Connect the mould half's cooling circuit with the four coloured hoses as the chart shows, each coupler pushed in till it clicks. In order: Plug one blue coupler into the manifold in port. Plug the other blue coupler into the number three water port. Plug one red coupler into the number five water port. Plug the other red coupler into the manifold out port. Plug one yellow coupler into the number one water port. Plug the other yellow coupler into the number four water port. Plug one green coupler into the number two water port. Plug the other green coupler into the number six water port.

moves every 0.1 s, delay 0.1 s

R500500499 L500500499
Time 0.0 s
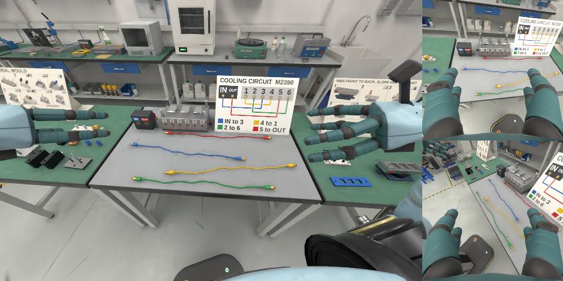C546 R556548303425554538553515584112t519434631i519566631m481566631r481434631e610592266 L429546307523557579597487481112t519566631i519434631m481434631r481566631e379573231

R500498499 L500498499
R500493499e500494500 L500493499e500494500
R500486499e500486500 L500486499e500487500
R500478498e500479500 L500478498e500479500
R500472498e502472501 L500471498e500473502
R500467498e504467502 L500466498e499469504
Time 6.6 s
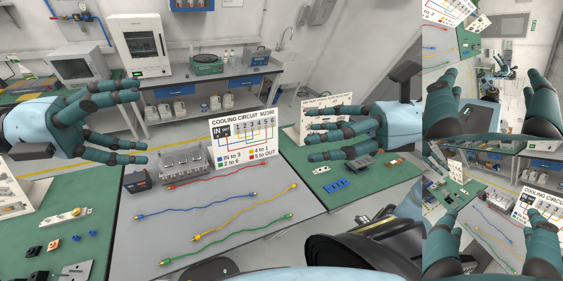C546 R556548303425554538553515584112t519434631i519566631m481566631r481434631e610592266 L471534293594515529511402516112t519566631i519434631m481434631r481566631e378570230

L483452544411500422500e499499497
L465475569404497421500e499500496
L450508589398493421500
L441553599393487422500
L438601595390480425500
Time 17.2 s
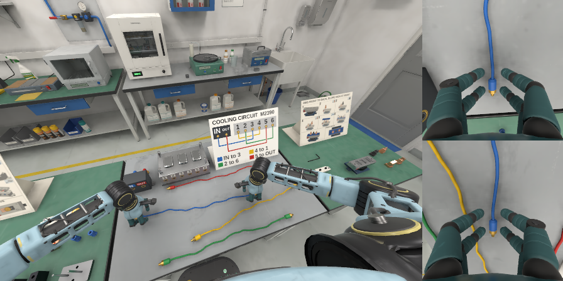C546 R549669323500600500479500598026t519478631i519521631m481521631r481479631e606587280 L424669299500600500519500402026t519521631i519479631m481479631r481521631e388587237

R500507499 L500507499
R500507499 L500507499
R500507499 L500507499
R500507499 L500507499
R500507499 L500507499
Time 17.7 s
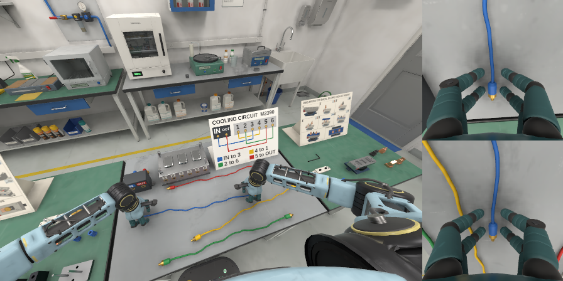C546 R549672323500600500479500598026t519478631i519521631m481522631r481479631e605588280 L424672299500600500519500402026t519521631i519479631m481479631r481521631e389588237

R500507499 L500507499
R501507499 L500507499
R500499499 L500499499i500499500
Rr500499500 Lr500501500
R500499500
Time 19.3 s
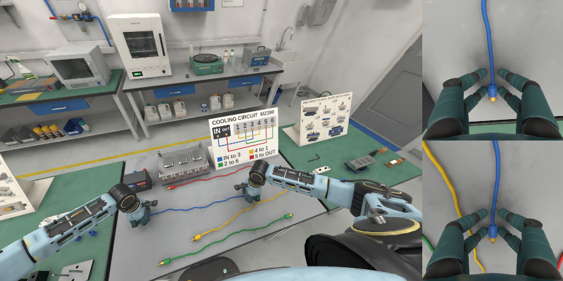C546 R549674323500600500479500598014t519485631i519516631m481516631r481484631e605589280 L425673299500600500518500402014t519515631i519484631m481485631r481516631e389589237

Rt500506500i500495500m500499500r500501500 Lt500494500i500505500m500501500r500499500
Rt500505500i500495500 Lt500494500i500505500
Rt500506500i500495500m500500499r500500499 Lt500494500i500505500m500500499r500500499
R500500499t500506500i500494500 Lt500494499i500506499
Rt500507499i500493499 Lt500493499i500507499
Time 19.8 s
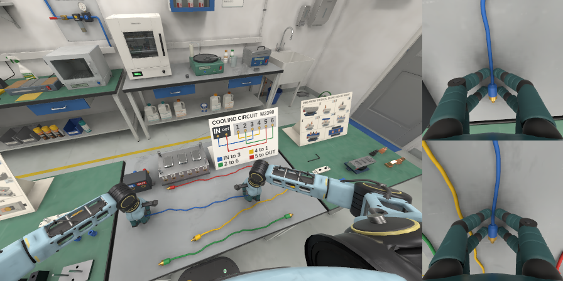C546 R549674323500600500479500598003t518492632i519511632m481516631r481484631e605589280 L425673299500600500518500402003t518508632i519489632m481484632r481516631e389589238

Rt500506499i500492499 Lt500495497i500507497m500506498r500495498
Rt500511494i500484492m500486495r500513495 Lt500485492i500522489m500522491r500479491
Rt500521488i500470482m500472486r500528486 Lt500475485i500535477m500534480r500466481
Rt500530480i500459469m500461475r500539475 Lt500471481i500540470m500539474r500462475
Li500539471
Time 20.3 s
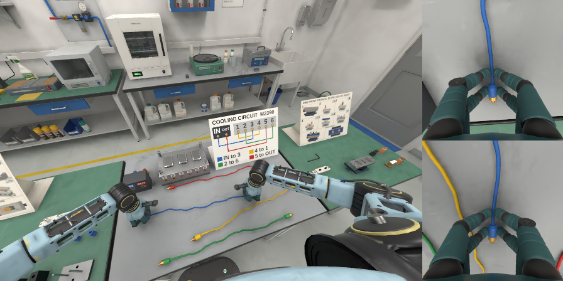C546 R549673323500600500479500598002t518492632i519510632m481514631r481487630e605589280 L425673299500600500518500402002t518508632i519490632m481487631r481513630e389589238

Rm500462475
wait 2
R500486500500498500500 L500487499500502500500
R498472500500495500500 L499472500500504500500
R484459500500491500500 L493460501500509500500
R468457500500488500500 L486458502500512500500
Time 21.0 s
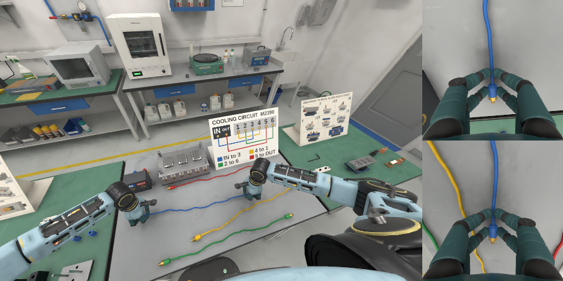C546 R549668323500600500476500597001t518492632i519509632m481514631r481488630e606587280 L425669299500600500516500401001t518508632i519490631m481487631r481513630e388588236

R450467501500485500500 L480468502500514501500
R437480503500483500500 L477480504500514500500
R429491504500483499500 L476490504499515500500
R427495504500483499500 L476495505500516500500
R428497503500482500500 L478497505500517500500
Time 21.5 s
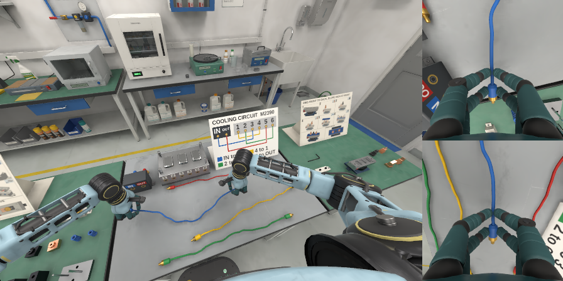C546 R527658325500600499456501590001t518492632i519509632m481514631r481488630e596592287 L417658301500600500496500400001t518508632i519490631m481487631r481513630e384581235

R432497502500480501500 L481498504500519500500
R439498501501477501500 L486498504500520500500
R448498500501476501500 L489499504500520500500
R457498499501475501500 L493499504500521501500
R464498499500475501500 L495499504500522501500
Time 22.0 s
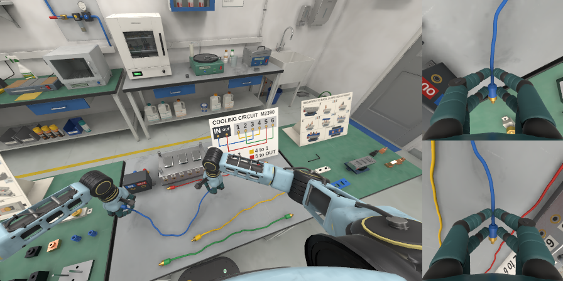C546 R502658326500600499432501573001t518492632i519509632m481514631r481488630e574598296 L410658303501600500470500405001t518508632i519490631m481487631r481513630e383579234

R468499499500475501500 L498499503500523500500
R471499498500475500500 L500498503500522500500
R473499498501475500500 L501498503500522500500
R475499498501475500500e477492508 L502498503500522500500
R476499498500475501500 L503499503500522500500
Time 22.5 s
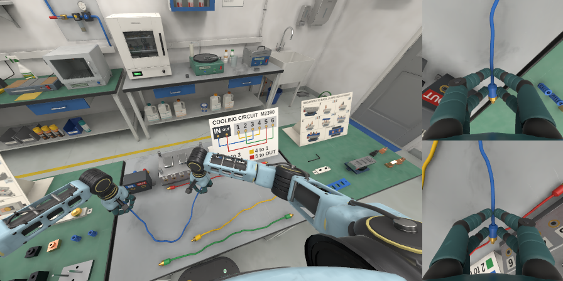C546 R488658325501600500411501545001t519492632i519509632m481514631r481488630e561597299 L409658304500600500442500419001t519508632i519490631m481487631r481513630e384579235

R477499498500475501500 L503499503500522500500
R477499498500475501500 L504499503500522500500e501497507
R477498498500475501500 L504499503500522500500
R478499498500474500500 L504500503500522500500
R478500498500474500500 L504501503500522500500
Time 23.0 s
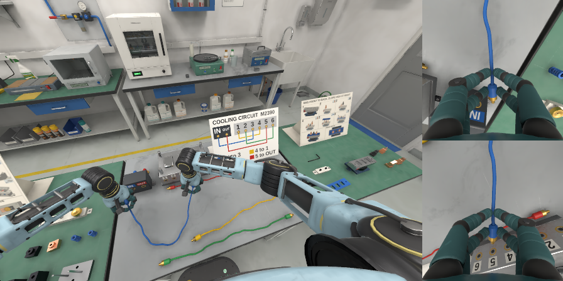C546 R479657325500600499401500511001t519492632i519509632m481514631r481488630e552594301 L410658306500600500419500441001t519508632i519490631m481487631r481513630e384578237

R478503499500475500500 L504502504500522500500
R479505500500476501500 L503505505500522500500
R484511502500480501500 L502511506500519500500
R490516504501485501500 L501516507501514500500
R495514504501491501500 L501514505501508500500
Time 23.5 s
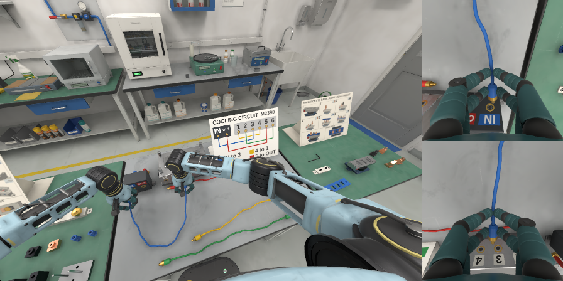C546 R470660325501600499403500477000t519492632i519509632m481514631r481488630e543592301 L411660308501600499406500467001t519508632i519490631m481487631r481513630e385579240

hold
hold
hold
L501499499500500501500
hold
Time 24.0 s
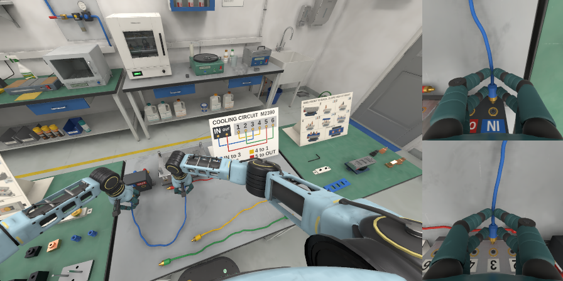C546 R469663326500600500404500472000t519492632i519509632m481514631r481488630e540592300 L411663309501600500404501472001t519508632i519490631m481487631r481513630e387580241

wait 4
R502499499 L502498499
hold
hold
hold
R500500506500499500500
R498500512
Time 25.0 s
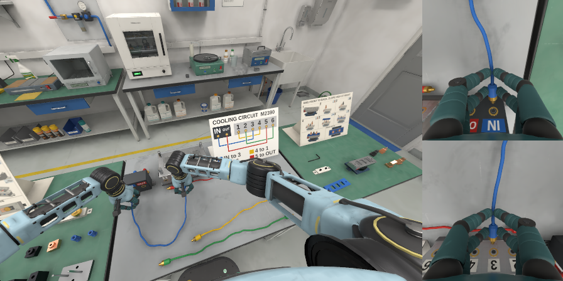C546 R469663326500600500404500472000t519493632i519509632m481514631r481488630e540592300 L411663309500600500404500472001t519508632i519490631m481487631r481513630e387580241

R497500516500498500500
R496499516
R497499514
R498499512
R499499508
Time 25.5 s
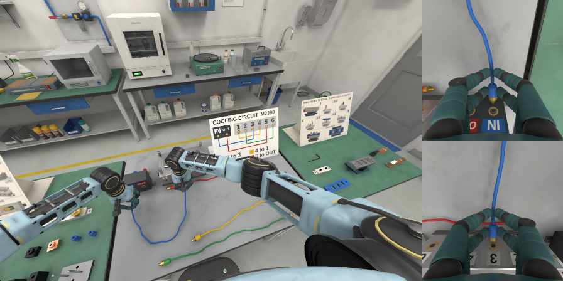C546 R468663332500600500405500470000t519493632i519509632m481514631r481488630e536590300 L411663309500600500404500472001t519508632i519490631m481487631r481513630e387580241

hold
hold
hold
hold
R500499505
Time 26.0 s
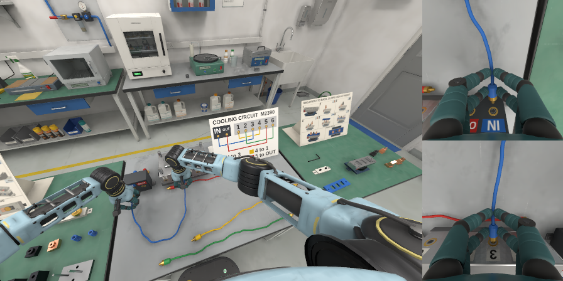C546 R467663334500600500405500470000t519493632i519509632m481514631r481488630e534589300 L411663309500600500404500472001t519508632i519490631m481487631r481513630e387580242

R499499508
R498499512
R498499513
R499499512
hold
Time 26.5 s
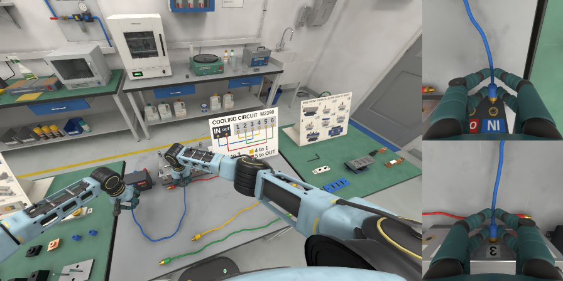C546 R466663337500600499405500470000t519493632i519509632m481514631r481488630e530588301 L411663310500600500404500472001t519508632i519490631m481487631r481513630e386580243

hold
R500500507
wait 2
R501500502
R503500497
R503500496
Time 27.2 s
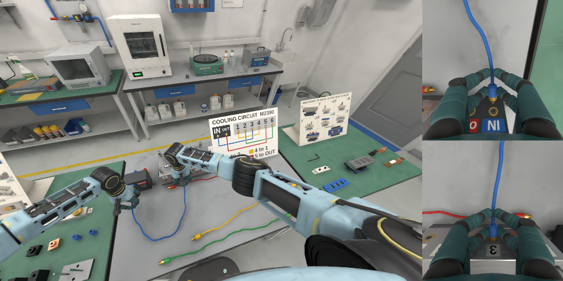C546 R466663337500600499405500470000t519493632i519509632m481514631r481488630e529587301 L410663310500600500404500472001t519508632i519490631m481487631r481513630e386580243

hold
L502499499
hold
hold
hold
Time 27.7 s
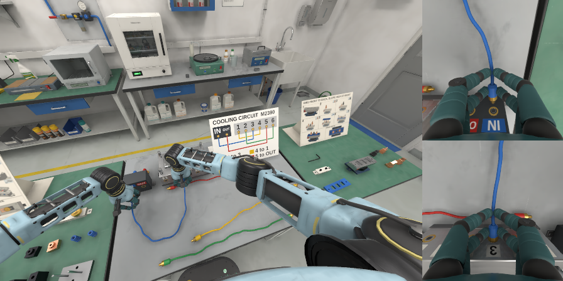C546 R466663335500600500405500470000t519493632i519509632m481514631r481488630e532588300 L411663309500600500404500472001t519508632i519490631m481487631r481513630e387580241

hold
R502500499t500527483i500463473m500464477r500533478 L499499504500501500500
R502500500t500513491i500479486m500478488r500520489 L497499509
Rt500495498i500501497m500498498r500500499 L496499513500502500500
R502500500t500487499i500512499m500507500r500491501 L495499514500502500500
Rt500486500i500513500m500507500r500490501 L496499513
